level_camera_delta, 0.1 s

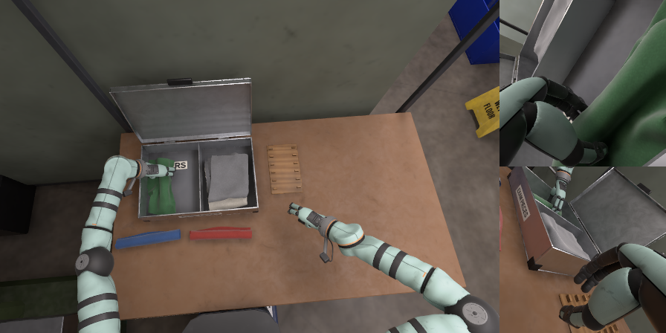R 154 929 171, -26 94 22, -71 -34 61, 28, tips 13 19 104, 18 60 105, 3 59 105. L -315 1018 342, -3 98 20, -99 0 -16, 36, tips 13 -15 104, 18 -64 105, 3 -64 105. Base. Camera 1891, 0 94 35, 100 0 0

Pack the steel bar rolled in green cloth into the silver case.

R500500500500500500499t500499500i500500500m500500500 L500497499500500500501t500500500i500500500m500500500 B500500500
